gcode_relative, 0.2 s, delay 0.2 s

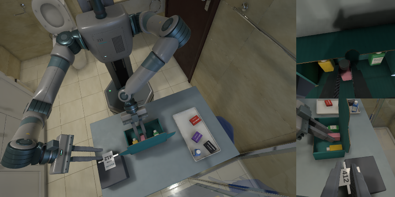R 752 -214 171, 18 65 -74, 96 -27 0, 20. L 730 -18 47, 72 0 -70, 1 100 0, 23. Base. Camera 903 -8 797, -46 12 -88, 35 93 -6

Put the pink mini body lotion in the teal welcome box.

T2 G91 G1 X1.0 Y-2.0 Z-4.7 A0.0 B0.0 C0.0 S20.5
